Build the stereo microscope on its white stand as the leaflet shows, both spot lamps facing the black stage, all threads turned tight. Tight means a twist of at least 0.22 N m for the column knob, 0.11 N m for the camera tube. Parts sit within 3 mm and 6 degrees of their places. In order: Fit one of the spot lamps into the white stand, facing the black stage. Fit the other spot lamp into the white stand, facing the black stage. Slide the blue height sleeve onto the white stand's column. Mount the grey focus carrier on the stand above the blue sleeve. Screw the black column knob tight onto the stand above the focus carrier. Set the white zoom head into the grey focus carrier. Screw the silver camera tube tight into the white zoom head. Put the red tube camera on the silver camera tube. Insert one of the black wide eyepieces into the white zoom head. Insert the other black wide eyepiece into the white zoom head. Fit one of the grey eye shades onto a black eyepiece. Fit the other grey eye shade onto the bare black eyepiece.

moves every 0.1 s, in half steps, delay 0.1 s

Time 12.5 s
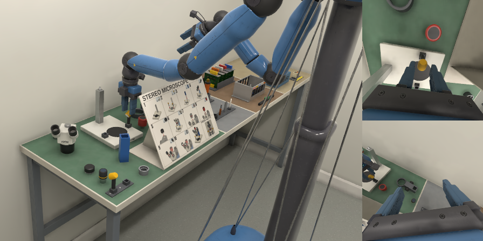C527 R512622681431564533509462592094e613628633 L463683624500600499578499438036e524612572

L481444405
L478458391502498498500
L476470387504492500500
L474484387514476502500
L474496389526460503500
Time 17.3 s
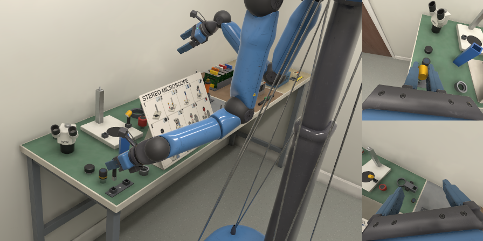C527 R512622681431564533509462592094e613628633 L462685520436562546559500581022e564630537

hold
B504502500
B511507500
B519512500
B525515499
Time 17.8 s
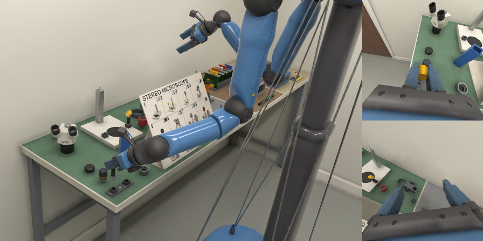C527 R510621681431564533509462592094e608628633 L460684520436561546558501581022e559630538

B530518499
B533520500
B534521500
B533520499
B531519499
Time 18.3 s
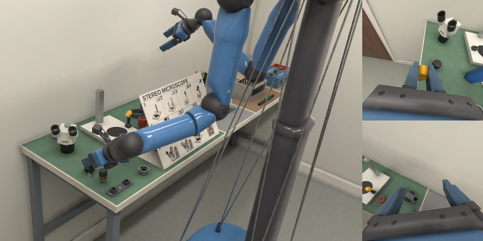C527 R488622683431564533509462592094e587628635 L438685523436562546559500581022e537630540

B527516500
B521513500
B515509500
B508504500
hold
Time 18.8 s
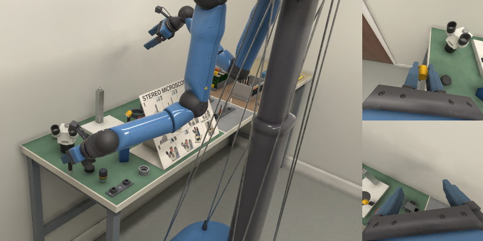C527 R473622685431565533509462592094e574628636 L423685524436562546559500581022e525630541

hold
hold
hold
hold
L496502506500504500500 B500500500
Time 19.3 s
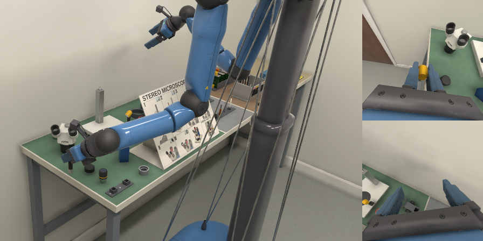C527 R475621685431564533509462592094e575628636 L424684524436561546559500581022e526630541

L505494534500518500500
L517484569500536500500
L526474599500554500500
L530472617500566500500
L531476625500570500500
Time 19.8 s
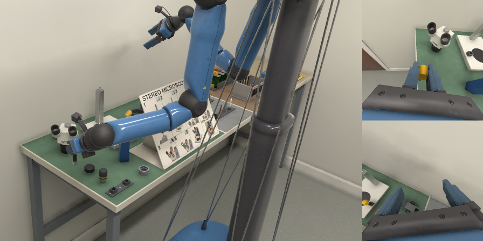C527 R475622685431564533509462592094e575628636 L428681541454562563581501558022e524630540

L529482625502572500500
L531490625502572498500
L533496623500572498500
L535504621500570500500
L535512619500570500500
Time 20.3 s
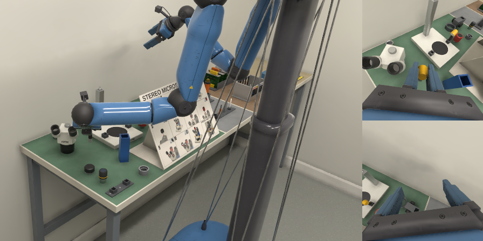C527 R475622685431564533509462592094e575628636 L437678575504562578600500495022e511628540

L532518615500570500500
L530520605500566500500
L521526579500552500500
L512528550500534500500
L507518522500516500500
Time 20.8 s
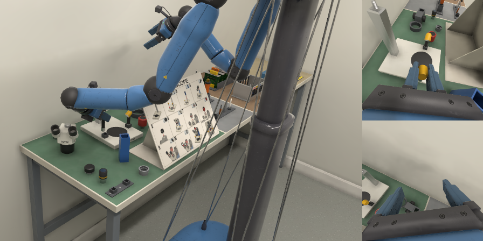C527 R475622685431564533509462592094e575628636 L444685602546562563581500441022e490622550

hold
hold
hold
L500500500
L500504500
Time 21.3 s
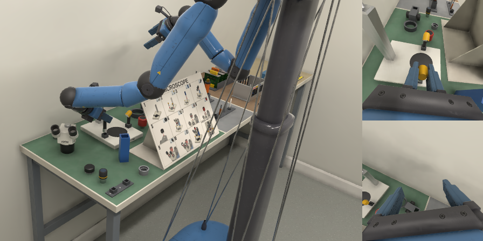C527 R475622685431564533509462592094e575628636 L445686604548562561579500438022e489621550

L502508500502500500500
L504510500
L502510500
L502510500
L502510500
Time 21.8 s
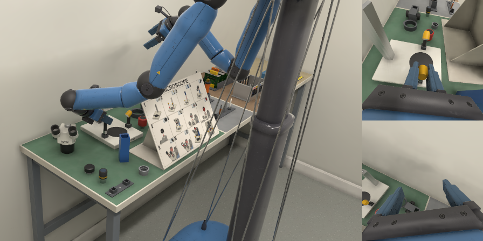C527 R475622685431564533509462592094e575628636 L446689604548562562579500438022e489621551

L500510498
L500510498
L502512500
L502512500
L500510498
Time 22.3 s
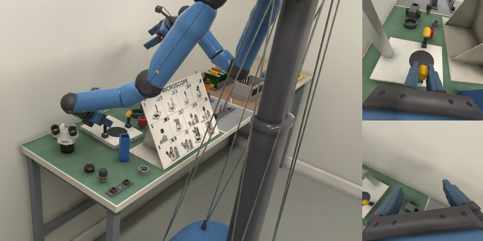C527 R475622685431564533509462592094e575628636 L446692604548562562579501438022e487620551

hold
hold
hold
hold
L498500500500500500500
hold
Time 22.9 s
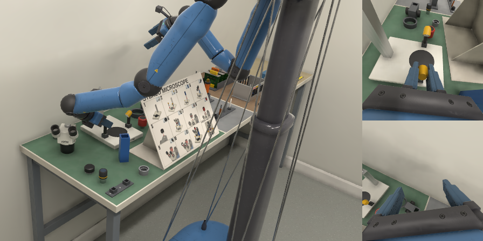C527 R475622685431564533509462592094e575628636 L446692604549561562579501438022e486620551

hold
hold
L500500500
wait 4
L500500500500500500514
hold
hold
hold
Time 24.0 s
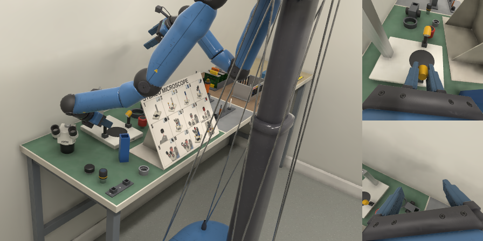C527 R475622685431564533509462592094e575628636 L446692604549561562579501438022e486620551

hold
hold
L496492492
L485480477
L472466461498494500500
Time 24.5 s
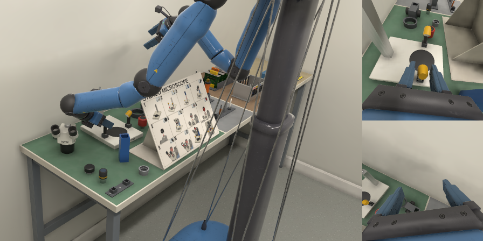C527 R475622685431564533509462592094e575628636 L445691602549561562579501438036e486620550

L462452445494478500500
L459444432490462502528
L461440421488448502500
L463442411488440500500
L462450403486438501500
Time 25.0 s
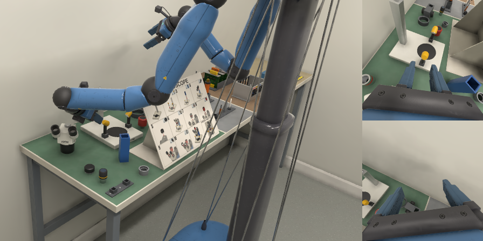C527 R475622685431564533509462592094e575628636 L434677584526567569594498467036e499625541

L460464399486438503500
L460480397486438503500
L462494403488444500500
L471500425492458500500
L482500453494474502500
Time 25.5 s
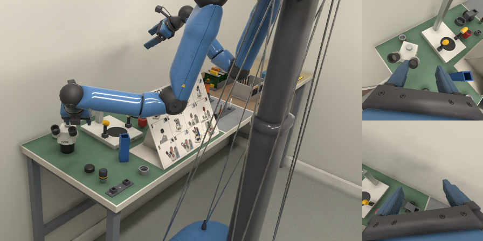C527 R475622685431564533509462592094e575628636 L424670558487576564598499521064e509628538

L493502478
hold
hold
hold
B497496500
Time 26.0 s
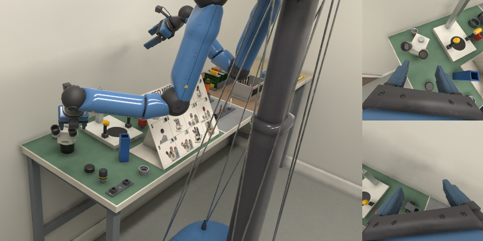C527 R475622685431564533509462592094e575628636 L422670553481577561596500529064e510628537

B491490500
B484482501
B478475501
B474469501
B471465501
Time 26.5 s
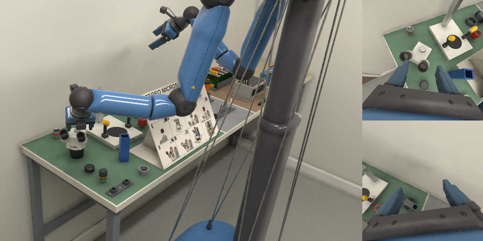C527 R485622687431565533509462592094e589628639 L433671555482577561596500529064e524628540

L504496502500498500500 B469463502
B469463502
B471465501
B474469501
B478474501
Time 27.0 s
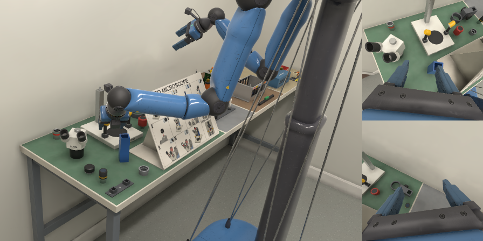C527 R511622693431564533509462592094e614628646 L459670561481577561595500530064e550628546

B483480501
B489487500
hold
hold
hold
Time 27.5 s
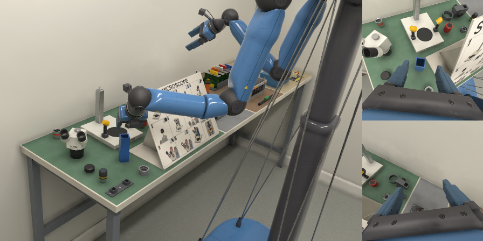C527 R522621696430564532509463592094e621628647 L470670564480577561595500531064e557628548

hold
hold
hold
L508520502 B500500500
L508546502
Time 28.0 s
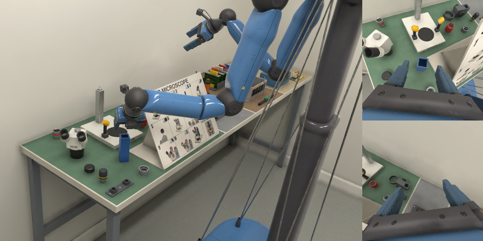C527 R520622695431564533508462592094e621628647 L469671563481577561595500530064e557628548

L506550500500500500500
L502540498
L502522500
hold
L504498500
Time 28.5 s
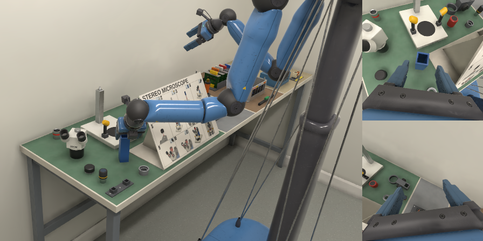C527 R520622695431564533508462592094e621628647 L470681563481577561595500530064e558628548

hold
hold
hold
L492518512
L487536526
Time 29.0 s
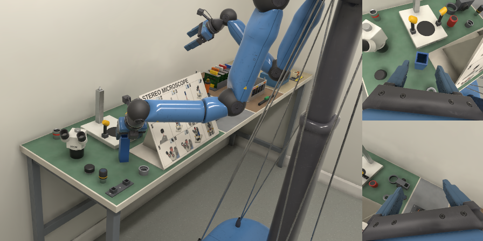C527 R520622695431564532508462592094e621628647 L470681564480577561595500531064e558628548

L485540532500500502500
L487538530
L489534526
L493528522500500500460
L496518514500500500460
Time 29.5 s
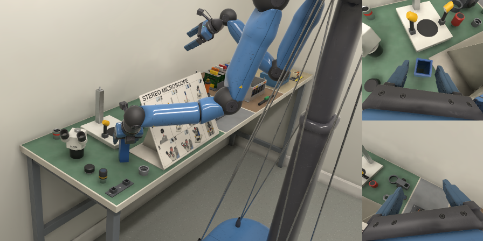C527 R520622695431564533508462592094e621628647 L466692572480576561595500530064e554627549

L498508506500500500460
L500502502500500500460
L500500500500500500460
L500498500500500500490
L500498500500500500490
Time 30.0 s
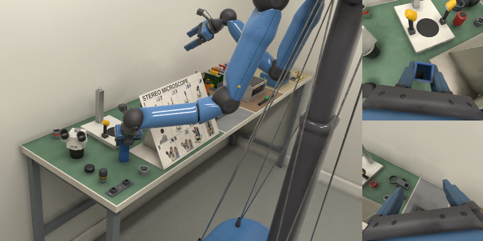C527 R520622695431564533508462592094e621628647 L466694573480577561595500530039e553627549

L500500500500500500490
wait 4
L500478500
L500454502500498500500
L488436514500492500500
L475424531500488500500
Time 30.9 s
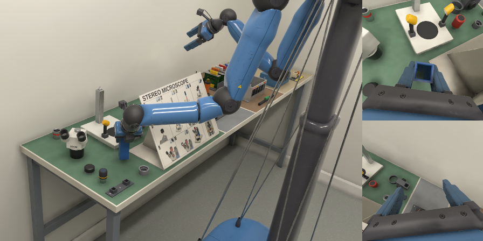C527 R520622695431564533508462592094e621628647 L465687574479577561595500532039e556628550

L457420549500484500500
L446424564502480500500
L440426570502478500500
L438426570500478500500
L440424568500478500500
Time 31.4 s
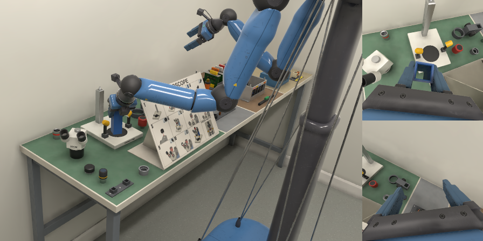C527 R520622695431564533508462592094e621628647 L452666590469577556588500548039e548626554

L442424568500478502500
L442424568502478502500
L442426570502478500500
L446432576500478500500
L452442583500478500500
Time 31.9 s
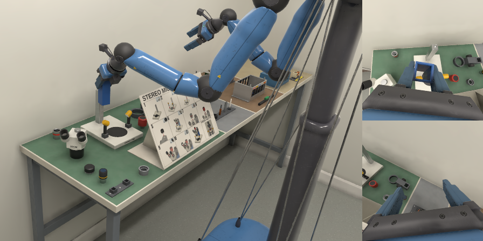C527 R520622695431564533508462592094e621628647 L436646609458577549576500566039e534620563

L467462595500478500500
L479482599500480500500
L490504576500484502500
L497518546500490502500
L501516518
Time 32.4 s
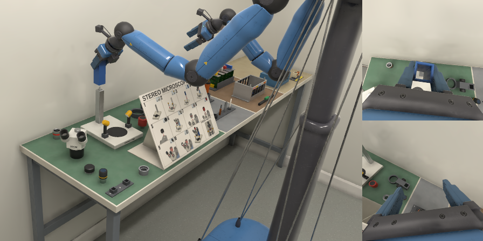C527 R520622696431564533508462592094e621628647 L429640633450577540563501578039e528614575

hold
hold
hold
L502512502
L502524502
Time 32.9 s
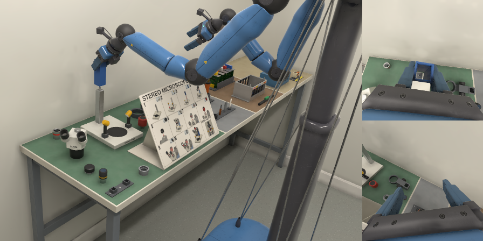C527 R520622695431564533508462592094e621628647 L428642633449576540562500579039e528614575

L500526500
L500522498
L502520498
L502520498
L500530500
